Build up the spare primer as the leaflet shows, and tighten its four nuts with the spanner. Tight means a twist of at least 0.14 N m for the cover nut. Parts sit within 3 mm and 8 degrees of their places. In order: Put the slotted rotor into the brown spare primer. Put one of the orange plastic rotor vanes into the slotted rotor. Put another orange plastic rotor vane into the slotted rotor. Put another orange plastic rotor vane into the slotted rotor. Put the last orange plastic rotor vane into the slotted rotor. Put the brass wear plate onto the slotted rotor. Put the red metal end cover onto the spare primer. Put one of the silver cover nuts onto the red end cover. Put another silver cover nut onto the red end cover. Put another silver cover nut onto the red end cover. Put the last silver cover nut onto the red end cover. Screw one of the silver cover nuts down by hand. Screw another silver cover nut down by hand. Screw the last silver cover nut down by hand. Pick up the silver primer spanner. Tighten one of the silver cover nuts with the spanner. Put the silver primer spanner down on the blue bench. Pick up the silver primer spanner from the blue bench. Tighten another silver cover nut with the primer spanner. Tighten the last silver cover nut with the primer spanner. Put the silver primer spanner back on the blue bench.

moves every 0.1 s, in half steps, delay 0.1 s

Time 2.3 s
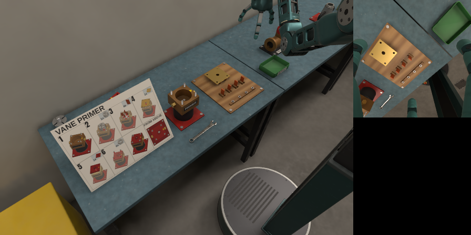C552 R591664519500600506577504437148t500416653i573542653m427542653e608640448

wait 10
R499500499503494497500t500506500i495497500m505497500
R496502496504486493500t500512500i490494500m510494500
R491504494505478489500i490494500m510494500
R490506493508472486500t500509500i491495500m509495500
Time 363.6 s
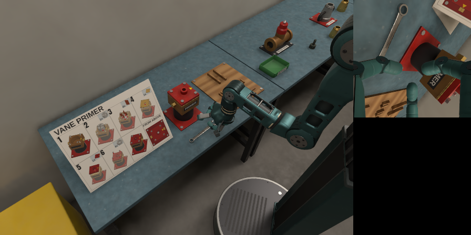C552 R527715417449578537453439563034t500475637i521512636m478513637e598665364

R500516500474528499500
R498516501473528497500
R498516501473528495500
R498516501475528494500
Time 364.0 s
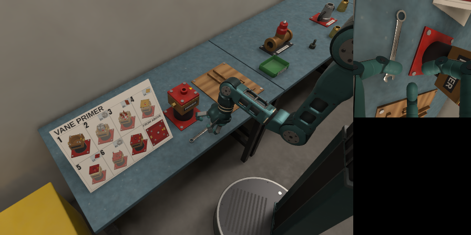C552 R527719416458586531467454583034t500475637i521512636m478513637e594665369

R497516499476528492500
R497514499476528492500
R498514501478528491500
R500514500479528489500
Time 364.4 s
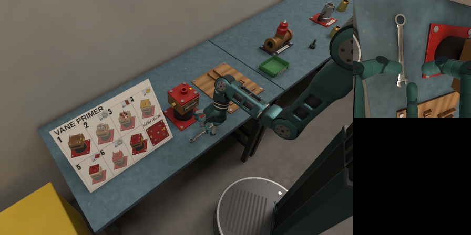C552 R527723416470593523484472595034t500475637i521512636m478513637e589664374

R498514501479528489500
R498514501479528489500
R498514501481526488500
R499512503484524487500
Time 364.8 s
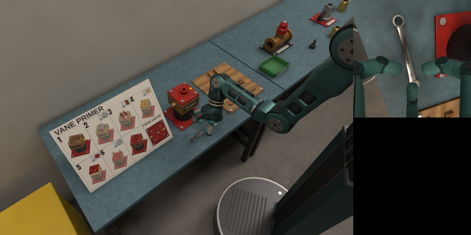C552 R527726416484598512505489599034t500475637i521512636m478513637e584663379

R499512503486524486500
R498512501486524486500
R498512501486524486500
R498512501487522488500
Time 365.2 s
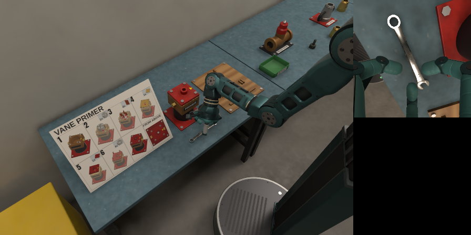C552 R527728416495600505520496598034t500475637i521512636m478513637e579661384

R500512500490516491500
R500512500493510494500
R500510500
R500504500500502500500
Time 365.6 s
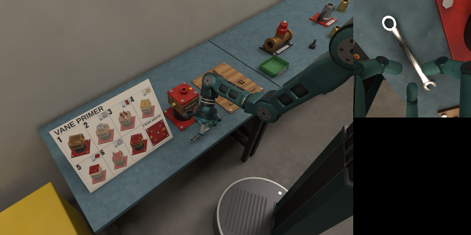C552 R527731416500600499528500596034t500475637i521512636m478513637e577659387

R500500500
hold
R500502500
R501518502
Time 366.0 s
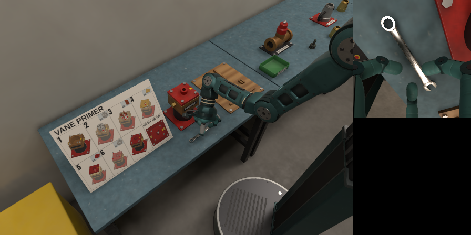C552 R527731416500600500529500596034t500475637i521512636m478513637e577659386

R501534504
R501538504
R501534502
R501520502
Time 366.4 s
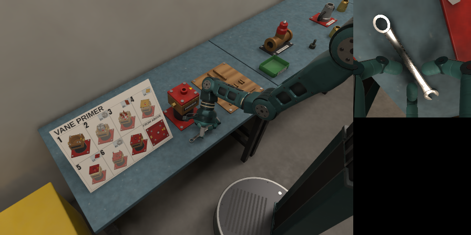C552 R527739416500600500529500596034t500475637i521512636m478513637e575658389

R500506500
hold
hold
Rt500505500i496498500m504497500
hold
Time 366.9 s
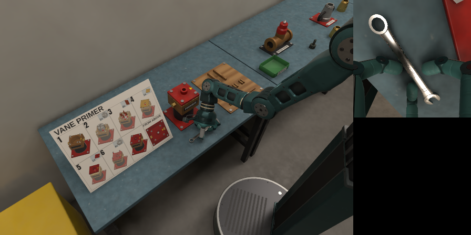C552 R527739416500600500529500596033t500475637i521512636m478512637e575658389

Rt500505500i496497500m504497500
Rt500504500i496497500m505497500
Ri496498500
Rt500503500i496497500m505497500
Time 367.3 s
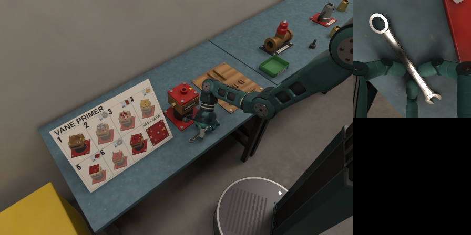C552 R527739416500600500529500596021t500481637i516509637m484509637e575658389

Rt500504500i496497500m505497500
Rt500504500i500500499
Rt500505499i500500499m505497499
Rt500505499m506497499
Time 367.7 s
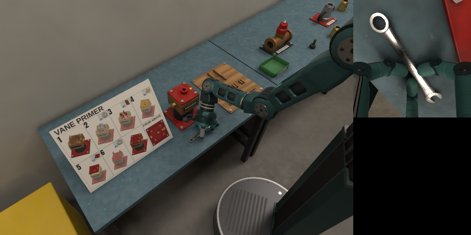C552 R527739416500600500529500596016t500485637i516509637m487507637e575658389

Rt500505499m505497499
Rt500505499m505497499
Rt500505499i499499499m505497499
Rt500505499m505497499
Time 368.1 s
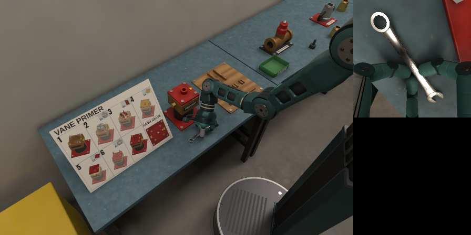C552 R527739416500600500529500596011t500489637i517510637m491505637e575658389

Rt500505499i499499499m501500499
Rt500501499m502499498
Rt500502498i496497498m504498497
Rt500503497i494497497m506497496
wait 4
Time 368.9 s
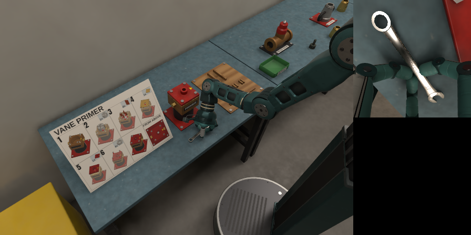C552 R527739416500600500529500596009t500491637i518511637m492504637e575658389

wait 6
R500498500
R500496500
R500490500
R500484500t500502498m504498497
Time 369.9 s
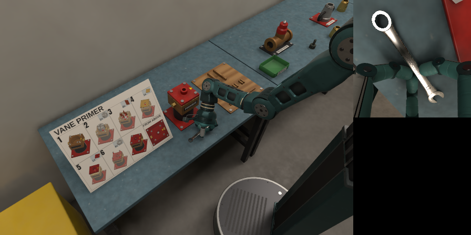C552 R527738416500600500529500596009t500492636i518510637m493504637e575658388

R500478500i495497498
R500472500
R500476500i495497497
R500488500
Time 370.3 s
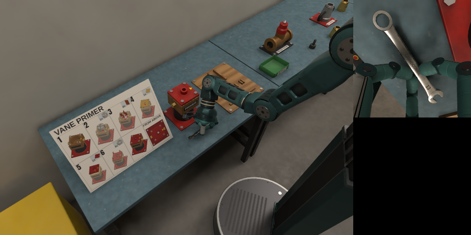C552 R527733416500600500529500596008t500491636i518510638m493504637e576659387

hold
Ri494497496m504497497
hold
R500488500501502502500t500503498
R500468500501508502500
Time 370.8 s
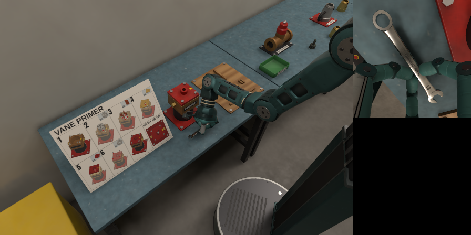C552 R527732416499600500529500596008t500491636i518510638m493504637e577659387

R498446501500514504500
R494426500501520508500
R487412500501524508500
R480404503501526508500
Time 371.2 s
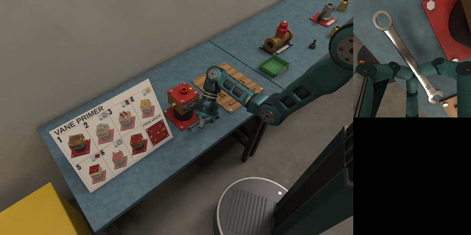C552 R525717417495600501542501591008t500492636i518510638m493504637e581661383

R470404505502526510500
R457410505502524510500
R443418506502522510500
R431428508503520509500
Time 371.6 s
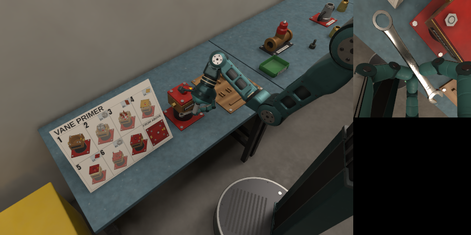C552 R516697418488599504558504581008t500492636i518510638m493504637e578660385

R421440510503520509500
R411452512503520509500
R404468512503520509500
R402482512506520511500
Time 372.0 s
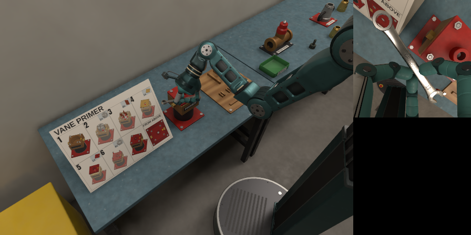C552 R495687421482598509570506571008t500492636i518510638m493504637e568655389

R408500510506520511500
R422524509505520509500
R449540506505518507500
R478540504504512505500
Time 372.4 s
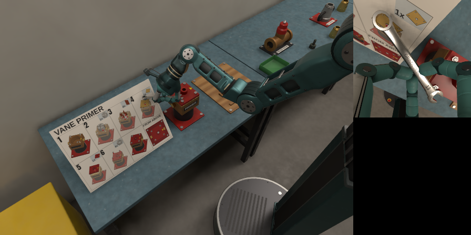C552 R481691422479597515578508561008t500492636i518510638m493504636e560652389

R496530501501506504500
Rt500501500i496498497m503498498
Ri495497497
Rm504498497
